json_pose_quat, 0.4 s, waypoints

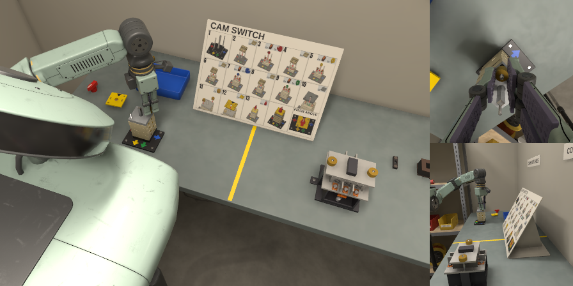R 584 91 128, 0 0 -100, -68 -73 0, 15. Base. Camera -18 -299 885, 57 17 -80, 32 -95 2
{"arm": {"position": [0.584, 0.091, 0.128], "rotation": [0.002, -0.931, 0.366, -0.001], "gripper": 0.015}, "base": [0.000, 0.000, 0.000]}

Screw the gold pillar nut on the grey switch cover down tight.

{"arm": {"rotation": [0.002, -0.914, 0.405, -0.001], "gripper": 0.030}}
